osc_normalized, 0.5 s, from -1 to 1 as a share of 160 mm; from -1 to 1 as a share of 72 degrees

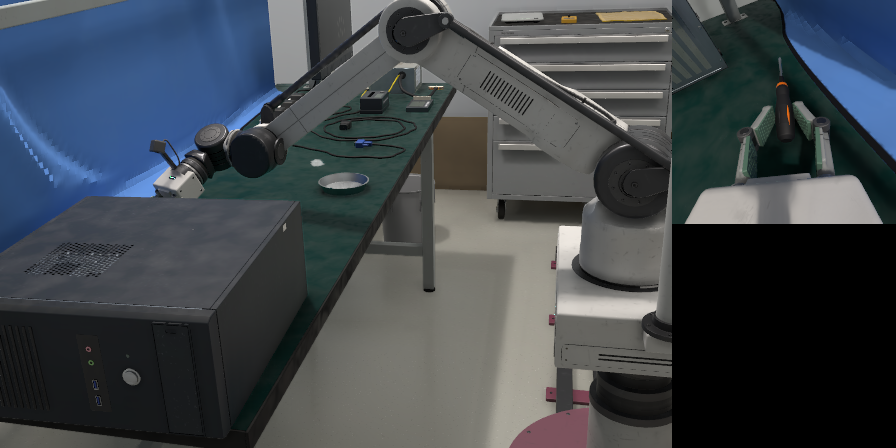R 934 94 18, 39 80 -46, 90 -43 0, 27. Camera 163 1339 563, 26 -89 -37, -96 -26 -6

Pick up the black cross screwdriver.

[-0.067, -0.013, 0.442, 0.004, 0.002, 0.035, 1.00]
